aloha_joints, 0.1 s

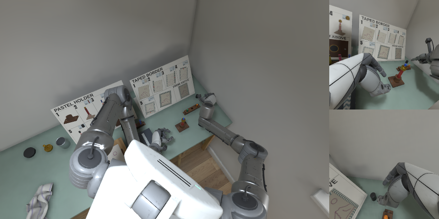R joints 44 27 -73 72 -5 -52 147, 775 -92 80, 47 47 -75, 71 -70 0, 21, tips 14 24 134, 16 76 136, 7 47 80, -11 44 72. L joints 67 25 -140 124 -13 -106 -150, 431 53 113, 49 -58 -64, -76 -64 0, 13, tips 15 -30 134, 17 -71 136, 7 -47 80, -11 -43 71. Torso joints 822. Base. Camera 57 -23 1139, 46 13 -88, 28 -96 0
[1.174, 0.442, -2.449, 2.173, -0.227, -1.849, -2.611, 0.13, 0.015, -0.030, 0.134, 0.017, -0.071, 0.136, 0.007, -0.047, 0.080, -0.011, -0.043, 0.071, 0.774, 0.474, -1.268, 1.251, -0.095, -0.909, 2.570, 0.20, 0.014, 0.024, 0.134, 0.016, 0.076, 0.136, 0.007, 0.047, 0.080, -0.011, 0.044, 0.072, 0.822, 0.000, 0.000, 0.000]

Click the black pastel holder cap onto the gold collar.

[1.173, 0.441, -2.450, 2.172, -0.228, -1.849, -2.610, 0.13, 0.015, -0.030, 0.134, 0.017, -0.071, 0.136, 0.006, -0.046, 0.079, -0.011, -0.043, 0.071, 0.760, 0.422, -1.256, 1.140, -0.162, -0.837, 2.628, 0.21, 0.014, 0.024, 0.134, 0.016, 0.077, 0.136, 0.007, 0.047, 0.081, -0.011, 0.044, 0.072, 0.822, 0.000, 0.000, 0.000]
